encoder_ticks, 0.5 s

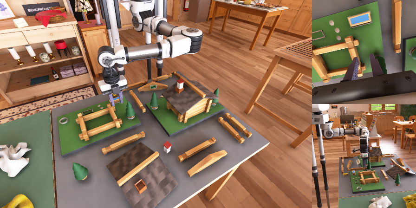R joints -24 88 93 118 93 88 77, 592 -251 897, 0 0 -100, -15 99 0, 30. Torso joints 663. Base. Camera 1160 -268 1372, -69 26 -67, 35 94 0
1780,3051,3101,3391,3107,3054,2924,30,663,0,0,2048

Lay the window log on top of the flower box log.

1600,3026,3180,3590,3182,3029,2898,30,664,0,0,2048
